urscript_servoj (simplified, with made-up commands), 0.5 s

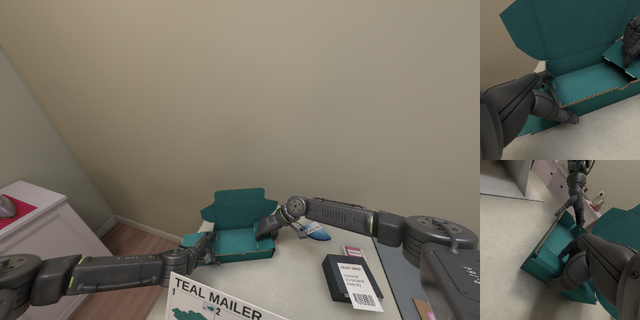R joints 66 49 -92 92 110 -45 -63, 477 -139 849, 1 5 -100, 4 100 5, 29, tips 13 9 104, 12 65 105, 5 36 62, -8 34 55, -17 33 50. L joints 65 44 -107 115 11 -46 121, 445 51 834, -2 -50 -87, -100 -5 6, 81, tips 21 -10 107, 22 -112 89, 2 -116 88, -11 -111 88, -26 -105 70. Torso joints 760. Base. Camera 142 -9 1450, 83 -8 -55, -10 -100 0
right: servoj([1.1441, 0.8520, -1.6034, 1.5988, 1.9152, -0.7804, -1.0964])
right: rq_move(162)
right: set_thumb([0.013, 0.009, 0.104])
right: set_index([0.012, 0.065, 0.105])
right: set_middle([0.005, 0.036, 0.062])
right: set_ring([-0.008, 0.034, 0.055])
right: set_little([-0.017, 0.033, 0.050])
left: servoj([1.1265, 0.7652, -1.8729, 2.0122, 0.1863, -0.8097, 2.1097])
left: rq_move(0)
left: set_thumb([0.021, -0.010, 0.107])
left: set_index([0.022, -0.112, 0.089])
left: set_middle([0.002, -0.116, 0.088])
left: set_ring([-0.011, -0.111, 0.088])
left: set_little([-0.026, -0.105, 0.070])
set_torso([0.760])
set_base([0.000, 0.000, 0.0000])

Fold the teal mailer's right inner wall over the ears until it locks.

right: servoj([1.1757, 0.8424, -1.6392, 1.5989, 1.8510, -0.8022, -1.0251])
right: rq_move(227)
right: set_thumb([0.013, 0.016, 0.104])
right: set_index([0.014, 0.056, 0.105])
right: set_middle([0.005, 0.036, 0.060])
right: set_ring([-0.008, 0.034, 0.053])
right: set_little([-0.017, 0.033, 0.048])
left: servoj([1.1284, 0.7633, -1.8737, 2.0091, 0.1938, -0.8066, 2.1083])
left: set_thumb([0.021, -0.011, 0.107])
left: set_index([0.020, -0.111, 0.088])
left: set_middle([0.003, -0.114, 0.090])
left: set_little([-0.026, -0.105, 0.069])
set_base([0.000, 0.000, -0.0005])
